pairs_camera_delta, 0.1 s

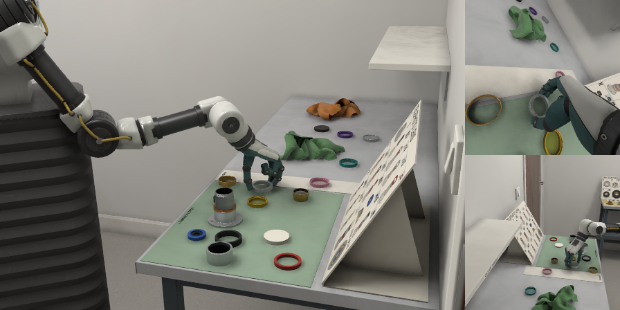R 76 73 1477, 3 94 34, 88 -19 44, 53, tips 15 13 124, 24 80 125, 6 81 125, -9 41 62, -21 40 56. Base. Camera 604, -3 -94 -34

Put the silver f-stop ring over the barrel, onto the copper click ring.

position x=-8 y=-24 z=-23 rotation rx=+0.0 ry=+0.0 rz=-0.1 grip=-15 thumb thumb_x=+1 thumb_y=+10 thumb_z=-1 index index_x=-1 index_y=-6 index_z=-1 middle middle_x=+0 middle_y=-4 middle_z=+0 ring ring_x=-1 ring_y=+0 ring_z=-3 little little_x=+0 little_y=+0 little_z=-2 | base forward=+0 left=+0 turn_left=+0.0
